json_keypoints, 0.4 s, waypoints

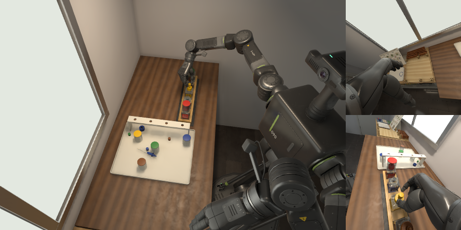R 233 -617 149, -16 30 -94, 87 49 0, 14, tips 16 27 124, 16 68 126, 6 43 70, -10 41 62, -22 39 56. L 478 234 560, 0 0 -100, -100 0 0, 96, tips 15 12 123, 21 -106 124, 4 -106 125, -13 -107 122, -28 -104 102. Base. Camera 618 339 1154, -17 -59 -79, -96 28 0
{"right": {"points": [252.3, -652.7, 261.8, 217.8, -624.7, 149.1, 247.3, -608.3, 149.2], "thumb": [16.1, 26.7, 124.2], "index": [16.1, 67.6, 125.6], "middle": [6.4, 43.4, 70.4], "ring": [-9.7, 40.9, 61.8], "little": [-21.7, 39.5, 55.9]}, "left": {"points": [478.8, 233.6, 680.4, 420.4, 234.1, 560.6, 536.4, 234.1, 560.2], "thumb": [15.0, 12.0, 123.1], "index": [21.1, -105.7, 124.2], "middle": [4.0, -106.2, 125.3], "ring": [-12.5, -106.9, 121.5], "little": [-28.1, -104.4, 102.2]}, "base": [0.0, 0.0, 0.000]}

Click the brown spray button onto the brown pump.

{"right": {"points": [258.5, -586.4, 305.6, 229.8, -568.3, 189.1, 262.2, -552.3, 189.2], "thumb": [15.1, 24.8, 124.3], "index": [15.4, 68.9, 125.6], "middle": [6.5, 43.2, 73.8], "ring": [-9.7, 40.8, 65.0], "little": [-21.5, 39.2, 58.7]}, "left": {"points": [478.1, 234.0, 680.5, 420.0, 234.0, 560.5, 536.0, 234.0, 560.4]}, "base": [0.3, 0.0, 0.000]}
